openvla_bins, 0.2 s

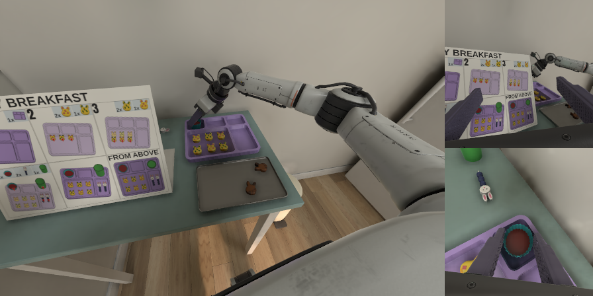R -119 -123 643, -55 35 76, 46 -62 63, 49. L -367 73 150, 41 -60 69, 86 2 -50, 128. Base. Head -20 45. Camera 1262, 0 -71 -71

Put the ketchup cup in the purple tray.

128 128 128 128 128 128 126 128 128 128 128 128 128 255 128 128 128 128 128
